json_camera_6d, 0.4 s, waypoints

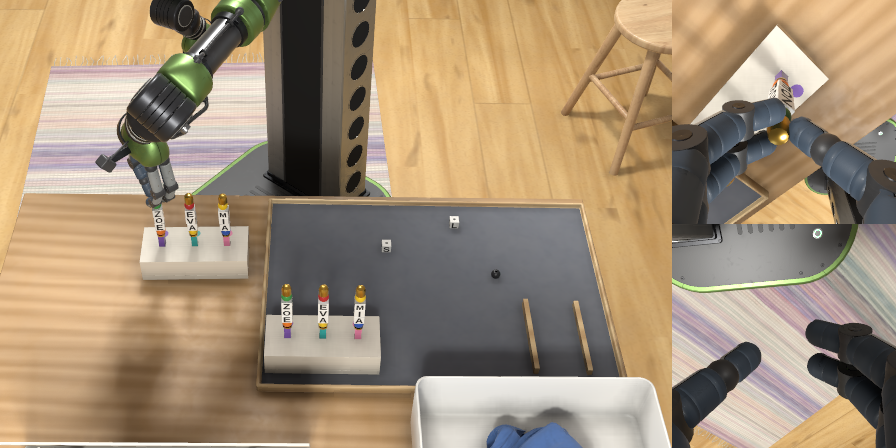R -320 -350 2322, -3 68 73, -62 56 -55, 27, tips 0 -23 145, 12 22 147, -12 22 147. L -295 -50 1566, -2 69 73, -65 -56 51, 3, tips 0 11 145, 12 -8 146, -12 -11 147. Base. Camera 2102, 2 -68 -73
{"right": {"position": [-0.320, -0.350, 2.322], "rotation": [0.781, 0.470, -0.410, -0.623, 0.560, -0.546], "gripper": 0.027, "thumb": [0.000, -0.023, 0.145], "index": [0.012, 0.022, 0.147], "middle": [-0.012, 0.022, 0.147]}, "left": {"position": [-0.295, -0.050, 1.566], "rotation": [-0.759, 0.466, -0.455, -0.651, -0.559, 0.513], "gripper": 0.003, "thumb": [0.000, 0.011, 0.145], "index": [0.012, -0.008, 0.146], "middle": [-0.012, -0.011, 0.147]}, "base": [0.000, 0.000, 0.000]}

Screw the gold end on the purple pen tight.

{"right": {"position": [-0.321, -0.350, 2.322], "rotation": [0.781, 0.469, -0.411, -0.623, 0.561, -0.544], "gripper": 0.027, "thumb": [0.000, -0.023, 0.146], "index": [0.012, 0.021, 0.147], "middle": [-0.012, 0.021, 0.147]}, "left": {"position": [-0.294, -0.052, 1.567], "rotation": [-0.983, 0.124, -0.134, -0.182, -0.722, 0.667], "gripper": 0.000, "thumb": [0.000, 0.003, 0.142], "index": [0.012, -0.003, 0.144], "middle": [-0.012, -0.003, 0.144]}, "base": [0.000, 0.000, 0.000]}
